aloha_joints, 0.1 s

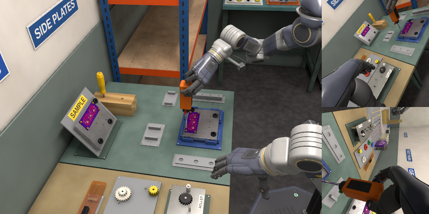R joints 68 51 -71 121 48 -66 -46, 512 -217 233, 68 -28 -68, 40 92 2, 36, tips 15 22 124, 24 72 125, 6 73 126, -11 43 56, -22 42 51. L joints 33 51 -19 99 57 -116 -28, 481 220 252, 0 0 -100, -62 78 0, 96, tips 15 12 123, 21 -106 124, 4 -106 125, -13 -107 122, -28 -104 102. Torso joints 586. Base. Camera 722 635 864, -10 -77 -63, -98 17 -6
[0.568, 0.892, -0.336, 1.727, 0.999, -2.016, -0.495, 1.00, 0.015, 0.012, 0.123, 0.021, -0.106, 0.124, 0.004, -0.106, 0.125, -0.013, -0.107, 0.122, -0.028, -0.104, 0.102, 1.190, 0.894, -1.234, 2.112, 0.836, -1.159, -0.811, 0.38, 0.015, 0.022, 0.124, 0.024, 0.072, 0.125, 0.006, 0.073, 0.126, -0.011, 0.043, 0.056, -0.022, 0.042, 0.051, 0.586, 0.000, 0.000, 0.000]

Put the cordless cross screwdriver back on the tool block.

[0.568, 0.892, -0.336, 1.728, 0.999, -2.016, -0.495, 1.00, 0.015, 0.012, 0.123, 0.021, -0.106, 0.124, 0.004, -0.106, 0.125, -0.013, -0.107, 0.122, -0.028, -0.104, 0.102, 1.179, 0.893, -1.230, 2.121, 0.802, -1.176, -0.773, 0.21, 0.016, 0.053, 0.114, 0.022, 0.057, 0.121, 0.005, 0.057, 0.121, -0.010, 0.043, 0.056, -0.022, 0.041, 0.051, 0.586, 0.000, 0.000, 0.000]
